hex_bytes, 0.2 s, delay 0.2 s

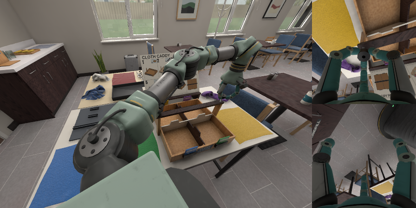R 478 307 -266, 0 100 0, -53 0 85, 142, tips 0 -82 147, 71 41 147, -71 41 147. L 374 347 481, 0 100 0, -88 0 -48, 24, tips 0 20 145, 18 -10 145, -17 -10 145. Base. Head 58 40. Camera 548, 0 64 76, 100 0 0

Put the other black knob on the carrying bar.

8008008008008008000008008008008008008008008008007FC801824800800800EE7800800800800800800800800800800800800800800
